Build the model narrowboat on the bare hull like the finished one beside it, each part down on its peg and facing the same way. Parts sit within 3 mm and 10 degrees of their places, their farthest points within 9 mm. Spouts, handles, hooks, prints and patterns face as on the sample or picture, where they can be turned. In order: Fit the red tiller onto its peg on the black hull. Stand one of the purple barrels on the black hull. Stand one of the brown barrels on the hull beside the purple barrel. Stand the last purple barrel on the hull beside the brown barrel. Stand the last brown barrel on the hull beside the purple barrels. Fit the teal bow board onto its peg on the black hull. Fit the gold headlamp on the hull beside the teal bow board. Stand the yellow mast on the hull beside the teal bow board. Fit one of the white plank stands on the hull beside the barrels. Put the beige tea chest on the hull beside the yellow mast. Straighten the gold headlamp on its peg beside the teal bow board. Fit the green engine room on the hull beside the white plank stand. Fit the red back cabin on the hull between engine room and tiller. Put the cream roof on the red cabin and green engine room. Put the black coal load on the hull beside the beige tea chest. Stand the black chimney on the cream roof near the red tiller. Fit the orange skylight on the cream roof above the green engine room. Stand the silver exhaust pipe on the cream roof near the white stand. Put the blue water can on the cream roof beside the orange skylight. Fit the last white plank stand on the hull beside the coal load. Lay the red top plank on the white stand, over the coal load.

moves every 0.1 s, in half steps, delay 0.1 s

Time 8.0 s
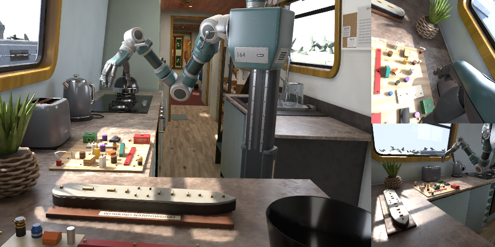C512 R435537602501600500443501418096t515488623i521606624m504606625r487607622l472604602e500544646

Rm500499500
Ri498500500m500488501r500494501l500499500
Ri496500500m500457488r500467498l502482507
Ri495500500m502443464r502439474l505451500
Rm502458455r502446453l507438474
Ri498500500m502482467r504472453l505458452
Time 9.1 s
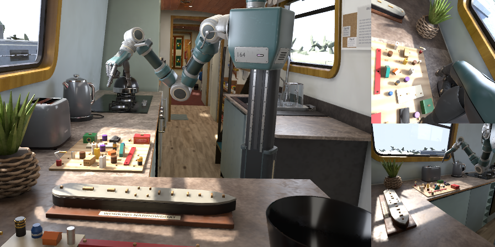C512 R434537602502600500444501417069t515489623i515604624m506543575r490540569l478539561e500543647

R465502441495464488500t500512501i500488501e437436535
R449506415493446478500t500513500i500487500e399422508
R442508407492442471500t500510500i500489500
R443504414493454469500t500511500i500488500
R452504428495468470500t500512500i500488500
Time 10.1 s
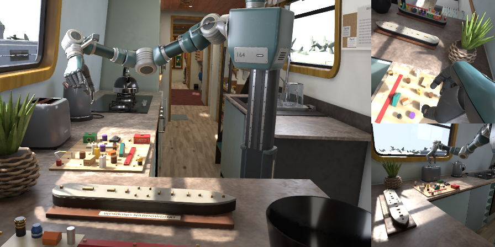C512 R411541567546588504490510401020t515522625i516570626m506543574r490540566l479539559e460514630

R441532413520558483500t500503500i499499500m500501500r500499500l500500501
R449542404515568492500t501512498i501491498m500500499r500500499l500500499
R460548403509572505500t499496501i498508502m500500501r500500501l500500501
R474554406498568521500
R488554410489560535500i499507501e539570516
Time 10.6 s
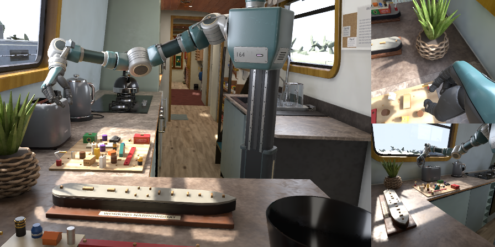C512 R397554540548586483437521425013t515527624i515567625m506543574r490540566l479539559e457516611

R502538431486542540500e540564523
R510522455488524537500
R509508478493510523500
hold
hold
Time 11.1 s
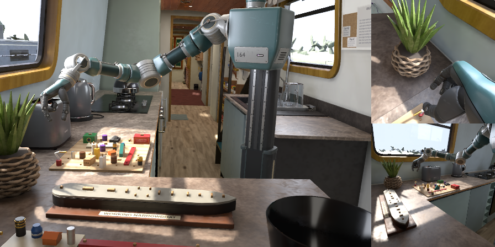C512 R396560529522592469420498440016t515525624i515569625m506544574r490540566l479539560e464526616

R503498499
hold
R504498500
R506506501e500510500
R504520502e500524500
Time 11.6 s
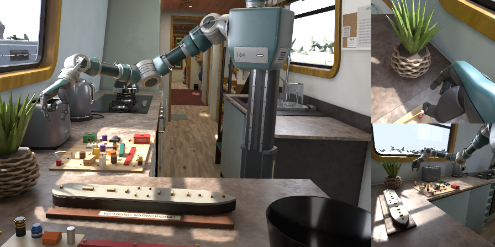C512 R396560529522592469420498440016t515525624i515569625m506544574r490540566l479539560e464526616

R504536502e501538498
R502548501e502544496
R504554500e502548496
R504550500e502548496
R504544500e501546498
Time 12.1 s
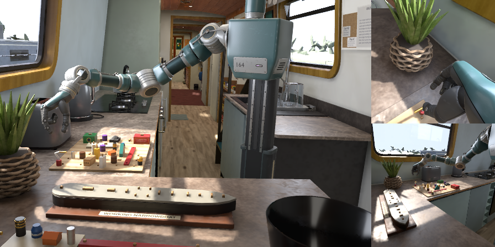C512 R396572529522592469420499440016t515525624i515569625m506544574r490540566l479539560e464536616

R504542500e499544497
R504542500e499544497
R502540501e499544497
R502534501e498542499
R502520501e498532499
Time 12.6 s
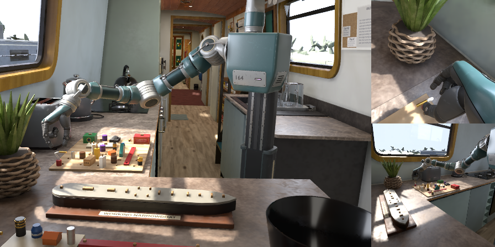C512 R396584529522592469420499440016t515525624i515569625m506544574r490540566l479539560e464548616

R504506500
hold
hold
hold
hold
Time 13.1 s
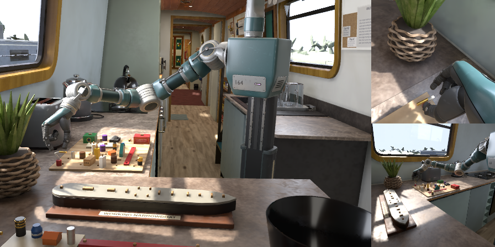C512 R396586529522592469420498440016t515525624i515569625m506544574r490540566l479539560e464552616

R504512502499500502500
R505528503
R506540501
R503544499
R503538499
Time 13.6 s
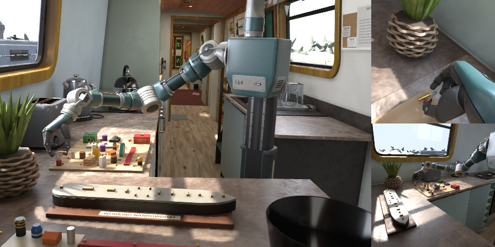C512 R396594529521592468420498440016t515525624i515569625m506544574r490540566l479539560e466555615

R502528501
R504514502
hold
hold
hold
hold
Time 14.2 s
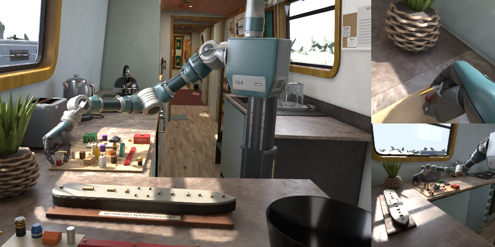C512 R396598529521592468420498440016t515525624i515569625m506544574r490540566l479539560e466556615

hold
R506496501
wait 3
Rt500505500i499496500
R501498498t500511500i500491500
Rt500511500i501489500
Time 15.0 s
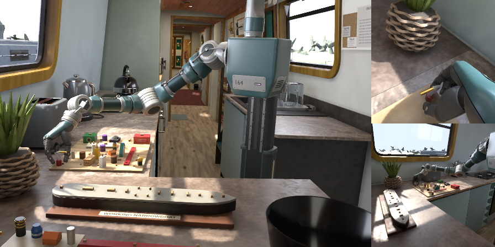C512 R396598529521592468420498440013t515527624i515567625m506543574r490540566l479539560e466556615

R504496500t501503499i501497499r500500499
R514484494t501507497i501493497m500500498r500500497l500500498
R528474485t501512496i501489496m500500497l501500497
R553474467500498500500m500500497r500500497
R579480448m500500497r500500497l501501497
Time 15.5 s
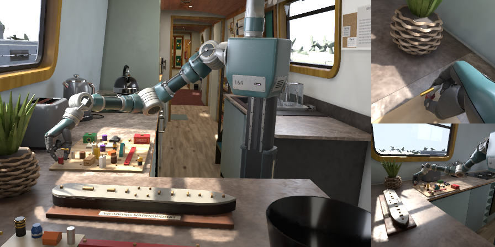C512 R400594527521592468420498440004t515533624i515561625m506544572r490540564l479539557e466556616

R597484433m500500497r500500497
R603484423500498500500m500500497r500500497l500500498
R595480412m500500497r500500497l500500498
R581478400500498500500
R556478387t502511497m500500497r500501497l500501498
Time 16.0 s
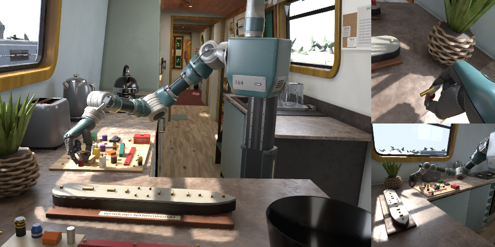C512 R424590506522593469421498438004t515533624i515561625m506544567r490540559l479540554e471562610

R532478377500498500500
R507478373m500500497l500501498
R490480376500498500500
R481480384m500501498r500502499l500501499
R480484400
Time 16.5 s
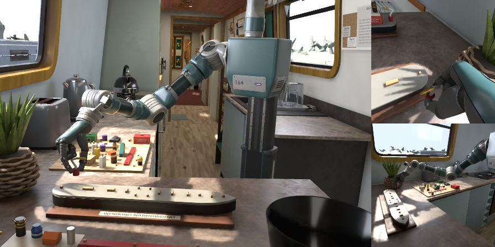C512 R428585473523593470423499437004t515534624i515562625m506544564r490541557l478541551e471559580

R486492427
R493502453
R495504479
hold
hold
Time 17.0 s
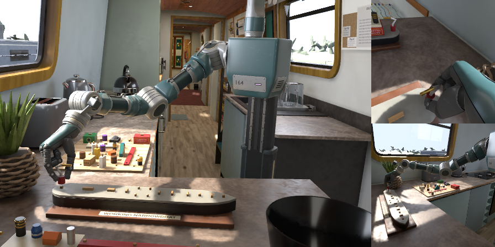C512 R424584458523593470423498437005t515534624i515562625m506545563r490543556l478542551e473549561

hold
hold
hold
R504504502500502500500t501515495i502485495r499501500
R505510503499506502500t502516494i503484494
R506512501t502517494i503483494
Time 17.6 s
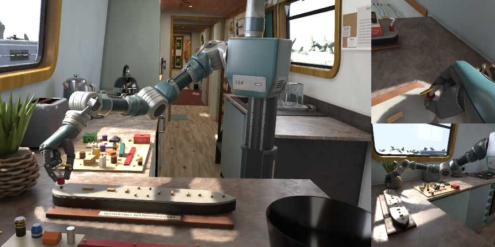C512 R424585459522593470422498438004t515534624i515561625m506545563r490543556l478542551e473549561

R504508500
R504510502
R504512500
R504514500
R504516500
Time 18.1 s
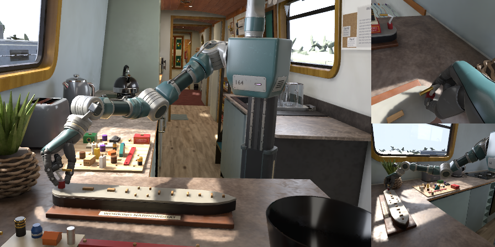C512 R425587458521593469421497439004t515534624i516561625m506545563r490543556l478542551e474550562

R504514500
hold
hold
R504504502t500508498i501491498
R504500502t500501500i500500501
R504498502t500499500i500501500
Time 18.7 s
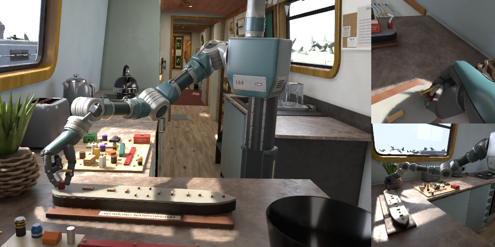C512 R424588458521593468421497439004t515534624i516561625m506545563r490543556l478542551e474550561

Rt500499500i500501500
Rt500498499i500502499
R503494504t500498500i500503500
R504478502t500492500i500507500m500499504r500498503l501498502
R504456502m500499506r500499503l500499503
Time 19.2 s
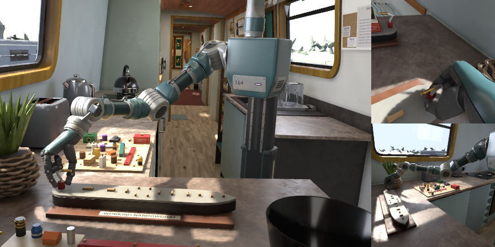C512 R425588458521593469421498439009t515531624i516564625m506545563r490543556l478542551e474551562

R503430508m500500506r500498506l501498506
R504416522502498501500m500500506r500499504l500500504
R504418554504490505500i499500500m500500505l500500502
R502438587506480505500m500499504r500500502l500500502
R503474612508474506500m500500502r500500502e464512592
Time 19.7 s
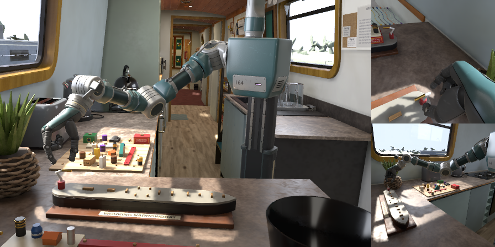C512 R425571464520593471423497437018t515524624i515571625m506544572r490541562l478540557e470549566

R503502621510474507500r500500502e470516606
R504518623509474509500r500500502l501500501
R504520623509472509500m500500501
R504522623507472508500
R504522623507472508500r500499501l500499501
